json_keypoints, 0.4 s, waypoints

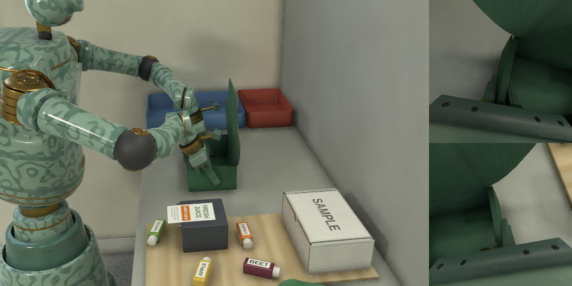R 563 -128 39, 50 0 -87, -2 -100 -1, 9. L 564 89 29, 37 -3 -93, -2 -100 2, 18. Base. Camera 438 -1324 714, 9 90 -42, 99 -11 -1
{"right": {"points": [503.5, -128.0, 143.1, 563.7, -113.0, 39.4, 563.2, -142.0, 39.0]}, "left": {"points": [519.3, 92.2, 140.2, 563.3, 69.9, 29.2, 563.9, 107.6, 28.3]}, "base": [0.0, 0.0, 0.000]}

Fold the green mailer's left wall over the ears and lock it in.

{"right": {"points": [504.6, -129.0, 143.1, 564.4, -120.5, 38.9, 563.9, -140.5, 38.9]}, "left": {"points": [520.7, 90.9, 135.9, 564.7, 59.9, 24.4, 565.7, 120.9, 24.5]}, "base": [0.0, -0.1, 0.000]}
